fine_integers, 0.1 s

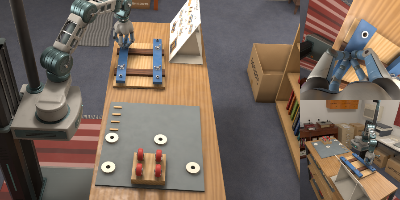R 341 561 72, 0 0 -100, 97 -26 0, 12, tips 0 -15 156, 17 0 158, 0 15 157, -17 0 158. Base. Camera 514 -1280 1308, -1 75 -67, 100 3 2
34115,56051,7203,-24952,-19086,38,1159,0,-1524,15627,1749,0,15773,0,1535,15688,-1677,0,15820,0,0,0

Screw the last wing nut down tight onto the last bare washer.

34122,56087,7274,-25159,-18807,34,1781,0,-1923,15627,2148,0,15773,0,1935,15688,-2078,0,15820,2,0,-2
